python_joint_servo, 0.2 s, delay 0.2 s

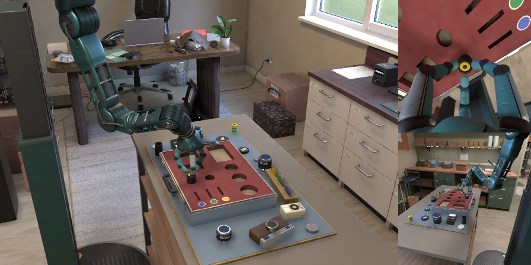R joints 51 12 99 38 -94 118, 377 -256 111, 1 0 -100, -94 -35 -1, 32, tips 0 -24 153, 21 12 152, -21 12 152. Torso joints 772. Base. Camera 15 -1437 885, 28 85 -45, 95 -32 -1
arm.servo_j([0.887, 0.207, 1.731, 0.664, -1.644, 2.051])
arm.gripper.move(0.032)
arm.move_thumb(0.000, -0.024, 0.153)
arm.move_index(0.021, 0.012, 0.152)
arm.move_middle(-0.021, 0.012, 0.152)
torso.move(0.772)
base.move(0.000, 0.000, 0.000)

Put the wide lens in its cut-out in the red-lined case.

arm.servo_j([0.896, 0.225, 1.736, 0.665, -1.663, 2.065])
arm.gripper.move(0.044)
arm.move_thumb(0.000, -0.033, 0.153)
arm.move_index(0.029, 0.017, 0.152)
arm.move_middle(-0.029, 0.017, 0.153)
